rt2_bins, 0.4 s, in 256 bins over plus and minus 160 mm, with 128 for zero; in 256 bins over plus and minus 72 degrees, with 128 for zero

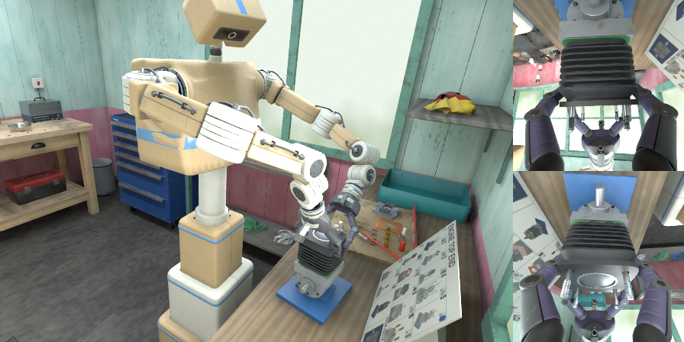R 428 -50 1034, 6 43 -90, -99 16 0, 98, tips 0 -58 146, 0 56 147. L 439 8 1032, -13 -76 -63, 99 -16 0, 98, tips 0 57 146, 0 -57 147. Base. Camera 620 -760 1519, -47 81 -36, 85 52 6

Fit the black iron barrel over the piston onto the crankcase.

0 128 128 126 128 128 128 48 128 104 128 128 164 131 128 128 127 128 128 128 48 128 150 128 128 92 131 128 128 128
